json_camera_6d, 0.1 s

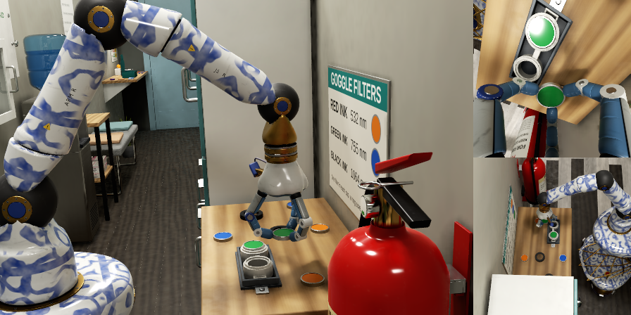R 92 149 985, 7 97 23, 100 -8 1, 39, tips 0 -31 133, 23 13 132, -23 13 132. Camera 461, -5 -97 -24
{"arm": {"position": [0.092, 0.149, 0.985], "rotation": [-0.030, -0.226, 0.974, 0.997, -0.077, 0.012], "gripper": 0.039, "thumb": [0.000, -0.031, 0.133], "index": [0.023, 0.013, 0.132], "middle": [-0.023, 0.013, 0.132]}}

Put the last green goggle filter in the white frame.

{"arm": {"position": [0.052, 0.153, 0.982], "rotation": [-0.012, -0.225, 0.974, 0.998, -0.059, -0.001], "gripper": 0.024, "thumb": [0.000, -0.029, 0.132], "index": [0.019, 0.011, 0.130], "middle": [-0.020, 0.011, 0.131]}}
